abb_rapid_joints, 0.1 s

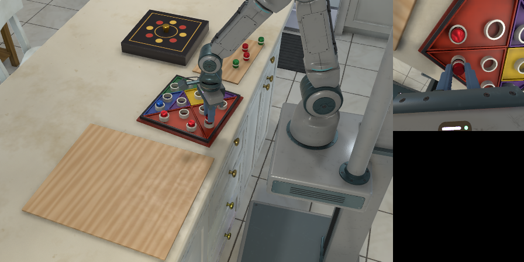R joints -13 10 -5 135 2 34 -28, 391 49 54, 1 0 -100, 57 -82 0, 23. Torso joints 536. Base. Camera 142 1175 1096, 18 -70 -69, -97 -25 0
MoveAbsJ [-12.8,10.0,-4.8,135.3,1.5,34.3,-27.9], vmax, fine, tool0;
g_MoveTo 22.9;
Set_torso [536.1];
Set_base [0.0,0.0,0.0];

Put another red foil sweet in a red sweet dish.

MoveAbsJ [-12.6,11.4,-4.6,135.9,1.8,32.4,-28.1], vmax, fine, tool0;
g_MoveTo 20.1;
